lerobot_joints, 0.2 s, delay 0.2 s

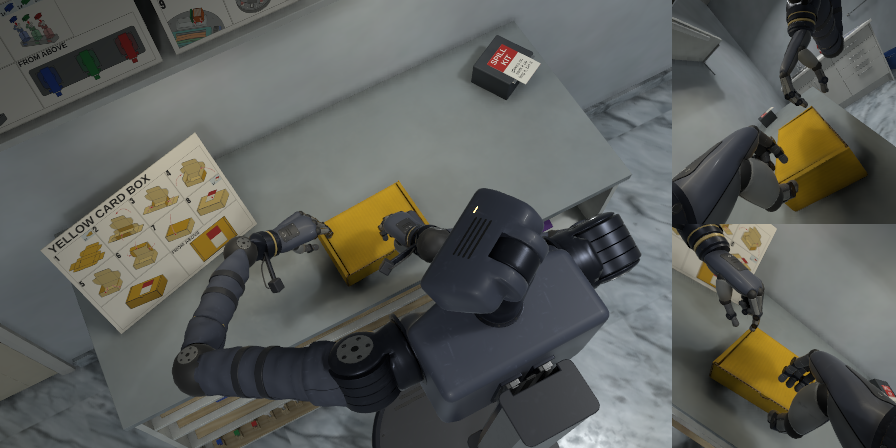R joints 17 13 -61 127 -10 -101 57, 370 14 983, 3 6 -100, 100 7 3, 41, tips 15 18 125, 21 75 126, 4 75 126, -12 74 122, -28 75 109. L joints 55 55 -85 89 -38 43 87, 473 152 951, 2 -41 -91, -9 91 -42, 15, tips 15 -26 124, 15 -68 125, 6 -43 73, -10 -40 65, -21 -39 58. Torso joints 830. Base. Camera -202 301 2530, 40 -11 -91, -45 -89 -9
{"right_j1.pos": 17.4, "right_j2.pos": 12.5, "right_j3.pos": -60.7, "right_j4.pos": 127.3, "right_j5.pos": -10.2, "right_j6.pos": -101.0, "right_j7.pos": 56.9, "right_grip.pos": 43, "right_thumb_x.pos": 15.1, "right_thumb_y.pos": 18.5, "right_thumb_z.pos": 124.6, "right_index_x.pos": 21.4, "right_index_y.pos": 74.7, "right_index_z.pos": 125.8, "right_middle_x.pos": 4.1, "right_middle_y.pos": 74.5, "right_middle_z.pos": 125.8, "right_ring_x.pos": -12.0, "right_ring_y.pos": 74.0, "right_ring_z.pos": 121.8, "right_little_x.pos": -27.7, "right_little_y.pos": 74.7, "right_little_z.pos": 109.5, "left_j1.pos": 55.3, "left_j2.pos": 55.2, "left_j3.pos": -85.1, "left_j4.pos": 89.5, "left_j5.pos": -37.8, "left_j6.pos": 42.7, "left_j7.pos": 86.6, "left_grip.pos": 16, "left_thumb_x.pos": 15.4, "left_thumb_y.pos": -25.9, "left_thumb_z.pos": 124.2, "left_index_x.pos": 15.4, "left_index_y.pos": -68.4, "left_index_z.pos": 125.3, "left_middle_x.pos": 6.3, "left_middle_y.pos": -43.3, "left_middle_z.pos": 73.1, "left_ring_x.pos": -9.9, "left_ring_y.pos": -40.0, "left_ring_z.pos": 65.1, "left_little_x.pos": -21.1, "left_little_y.pos": -38.6, "left_little_z.pos": 58.3, "t1.pos": 829.9, "forward.pos": 0.0, "left.pos": 0.0, "turn_left.pos": 0.0}

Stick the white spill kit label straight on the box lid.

{"right_j1.pos": 13.6, "right_j2.pos": 28.8, "right_j3.pos": -50.5, "right_j4.pos": 136.0, "right_j5.pos": -4.8, "right_j6.pos": -86.8, "right_j7.pos": 53.4, "right_grip.pos": 30, "right_thumb_x.pos": 15.1, "right_thumb_y.pos": 26.9, "right_thumb_z.pos": 123.6, "right_index_x.pos": 21.4, "right_index_y.pos": 66.5, "right_index_z.pos": 124.8, "right_middle_x.pos": 4.0, "right_middle_y.pos": 69.4, "right_middle_z.pos": 124.8, "right_ring_x.pos": -12.0, "right_ring_y.pos": 70.0, "right_ring_z.pos": 121.8, "right_little_x.pos": -27.7, "right_little_y.pos": 71.9, "right_little_z.pos": 109.5, "left_j1.pos": 73.3, "left_j2.pos": 51.7, "left_j3.pos": -100.5, "left_j4.pos": 95.9, "left_j5.pos": -58.9, "left_j6.pos": 38.3, "left_j7.pos": 115.3, "left_grip.pos": 19, "left_thumb_x.pos": 15.5, "left_thumb_y.pos": -24.2, "left_thumb_z.pos": 124.4, "left_index_x.pos": 15.1, "left_index_y.pos": -69.8, "left_index_z.pos": 125.2, "left_middle_x.pos": 6.2, "left_middle_y.pos": -43.4, "left_middle_z.pos": 73.6, "left_ring_x.pos": -9.9, "left_ring_y.pos": -40.0, "left_ring_z.pos": 66.1, "left_little_x.pos": -21.4, "left_little_y.pos": -38.9, "left_little_z.pos": 59.2, "t1.pos": 829.5, "forward.pos": 0.0, "left.pos": 0.0, "turn_left.pos": 0.0}
